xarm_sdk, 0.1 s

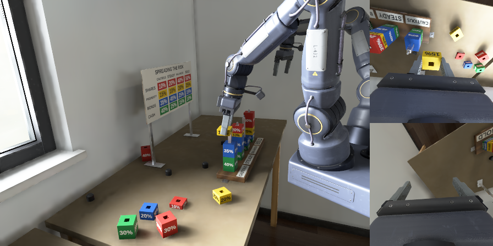R 578 -330 325, 17 2 -99, -11 99 0, 110. L 314 332 209, 17 12 -98, -55 83 0, 44. Base. Camera -318 910 493, 80 -52 -29, -56 -83 -6
right.set_servo_cartesian([577.8, -329.6, 324.5, -179.8, 9.9, -173.4])
right.set_gripper_position(850)
left.set_servo_cartesian([313.8, 332.2, 208.6, 179.7, 12.1, -146.6])
left.set_gripper_position(340)
base.move(0.0, 0.0, 0.0)

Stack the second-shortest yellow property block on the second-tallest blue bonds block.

right.set_servo_cartesian([577.9, -329.6, 324.5, -179.8, 9.9, -173.4])
left.set_servo_cartesian([337.1, 292.8, 217.6, 180.0, 12.1, -148.5])
left.set_gripper_position(256)
